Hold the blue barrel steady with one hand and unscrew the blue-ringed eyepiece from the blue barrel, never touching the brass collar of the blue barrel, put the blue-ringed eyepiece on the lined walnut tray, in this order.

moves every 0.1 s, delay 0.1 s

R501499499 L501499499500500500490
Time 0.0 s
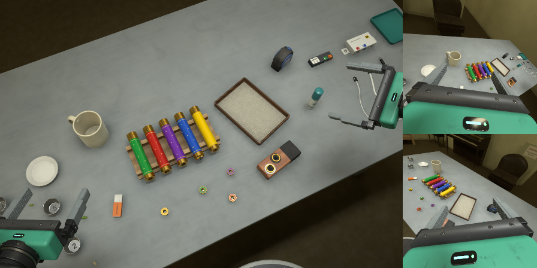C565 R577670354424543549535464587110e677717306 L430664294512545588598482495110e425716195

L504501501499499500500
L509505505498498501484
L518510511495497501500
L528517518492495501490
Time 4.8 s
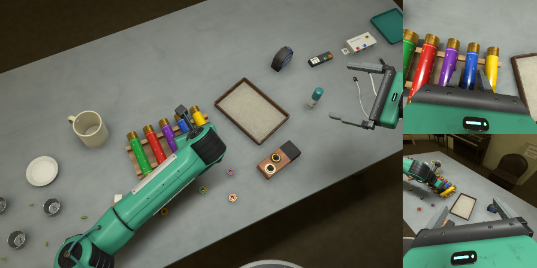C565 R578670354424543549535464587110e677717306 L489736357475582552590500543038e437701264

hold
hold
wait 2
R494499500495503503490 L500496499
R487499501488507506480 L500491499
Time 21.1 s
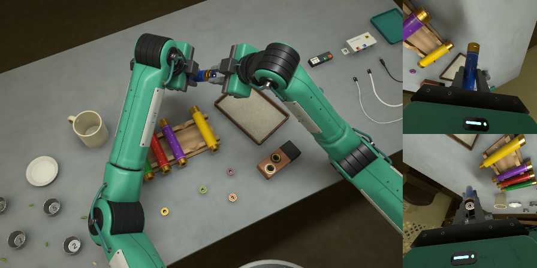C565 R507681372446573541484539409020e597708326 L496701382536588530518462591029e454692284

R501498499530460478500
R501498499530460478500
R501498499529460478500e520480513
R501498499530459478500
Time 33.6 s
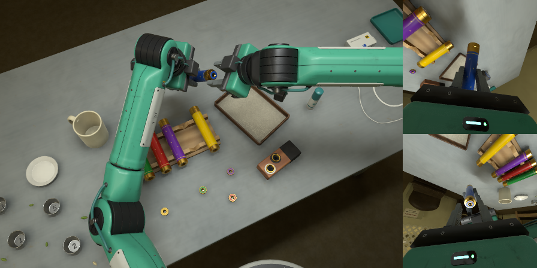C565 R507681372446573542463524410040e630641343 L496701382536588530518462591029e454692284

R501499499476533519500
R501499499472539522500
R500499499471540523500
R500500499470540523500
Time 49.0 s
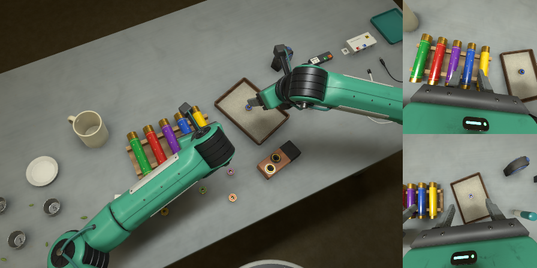C565 R541706372473587541584500554075e645683339 L493718349476582552590499543039e435695266

L506473487e496478506
L504484492e499485505
L501492496e500491503
hold
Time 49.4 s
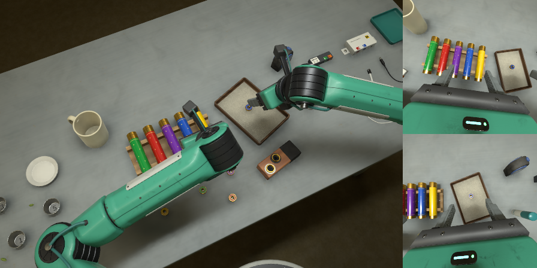C565 R542706372473587541584500554075e645683339 L496706343476582552590499543075e433685268

hold
hold
L501499499
hold
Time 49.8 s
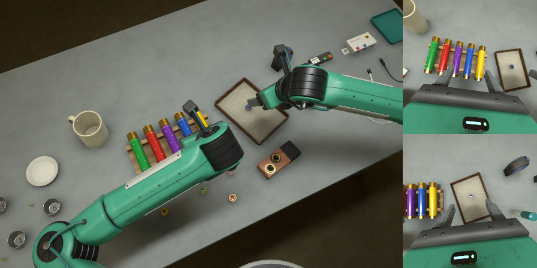C565 R541706372473587541584500554075e645683339 L496706343476582552590499543075e433684268

hold
hold
hold
hold
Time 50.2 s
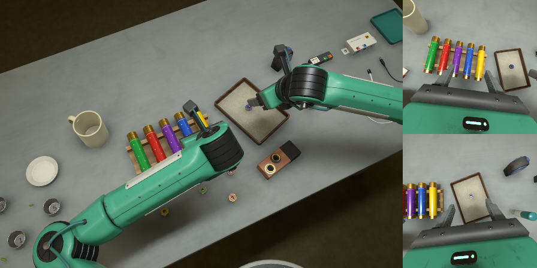C565 R541706372473587541584500554075e645683339 L496706343476582552590499543075e433684268

done
